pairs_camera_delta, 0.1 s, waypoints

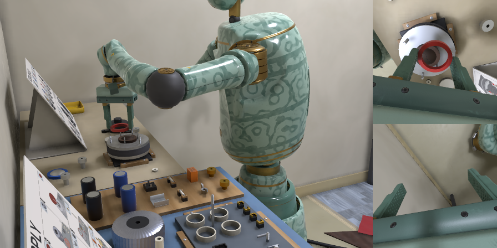R 250 -75 1981, 5 94 33, 0 33 -94, 110. L -201 1 1221, 4 94 33, -99 -1 14, 57. Base. Camera 1328, -3 -95 -32

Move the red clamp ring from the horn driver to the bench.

R: position x=+0 y=-1 z=-1 | L: position x=-28 y=+14 z=-38 rotation rx=-0.2 ry=+0.1 rz=+0.4 grip=-4 | base forward=+0 left=+0 turn_left=+0.0
